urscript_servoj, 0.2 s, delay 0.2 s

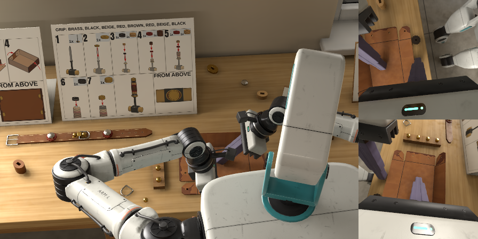R joints 63 27 -78 91 81 -57 -27, 482 35 20, 7 57 -82, 99 -11 1, 0. L joints 72 40 -91 116 80 -67 -22, 362 55 15, -4 -33 -94, -99 12 1, 0. Torso joints 333. Base. Camera -490 271 1407, 63 -7 -77, -14 -99 -2
servoj([1.0969, 0.4789, -1.3576, 1.5905, 1.4168, -0.9988, -0.4759]) # right
rq_move(255) # right
servoj([1.2631, 0.7054, -1.5883, 2.0286, 1.3953, -1.1651, -0.3811]) # left
rq_move(255) # left
set_torso([0.333])
set_base([0.000, 0.000, 0.0000])

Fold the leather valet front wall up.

servoj([1.0904, 0.4710, -1.3640, 1.5755, 1.4163, -0.9980, -0.4823]) # right
servoj([1.2668, 0.6923, -1.5802, 1.9867, 1.4143, -1.1677, -0.4119]) # left
set_base([0.000, 0.000, 0.0001])
